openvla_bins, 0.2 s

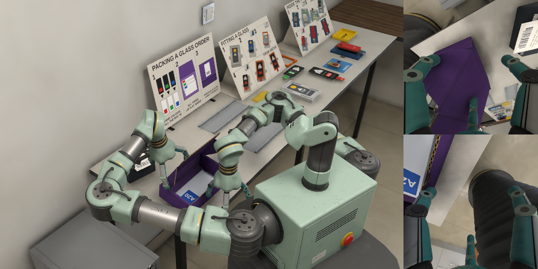R 85 232 1494, 1 80 60, 80 35 -48, 142, tips 0 -77 148, 71 41 147, -70 41 147. L -112 117 1496, 16 63 76, -84 -32 44, 124, tips 0 70 146, 61 -35 146, -64 -28 146. Base. Camera 1134, 0 -80 -60

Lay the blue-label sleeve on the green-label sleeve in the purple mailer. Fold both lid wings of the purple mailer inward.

128 128 128 128 128 128 255 128 126 128 128 128 128 128 128 128 128 128 128 128 128 128 223 128 128 128 128 128 128 130 125 128 128 128 128
